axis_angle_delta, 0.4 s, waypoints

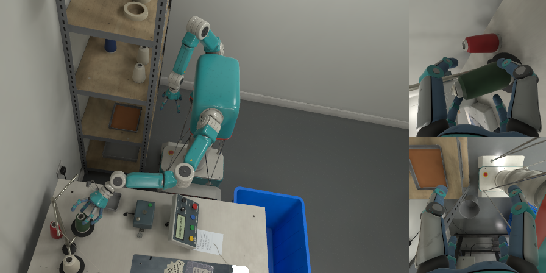R 249 11 863, 0 0 -100, -70 71 0, 126, tips 0 -73 123, 72 0 123, 0 72 123, -72 0 123. L 556 784 933, 56 65 -51, 30 -73 -61, 91, tips 0 52 123, 53 0 124, 0 -53 124, -53 0 124. Camera 303 1365 2443, -14 -59 -80, -98 -5 20

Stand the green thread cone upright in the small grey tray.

right position: 0.0 0.0 0.0; rotation: -0.23 -0.01 -0.97 0.5
left position: 0.6 0.7 -0.6; rotation: -0.99 -0.02 -0.11 0.4; gripper: 8.0; thumb: 0.0 0.0 0.0; index: -1.0 0.0 -0.1; middle: 0.0 1.0 -0.1; ring: 1.0 0.0 -0.1
